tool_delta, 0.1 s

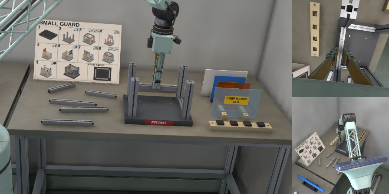R 121 779 1756, -1 100 0, 8 0 -100, 19. Base. Camera 888, 4 44 90, 100 -9 0

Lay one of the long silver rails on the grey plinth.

R500500532501501500481 B500500500
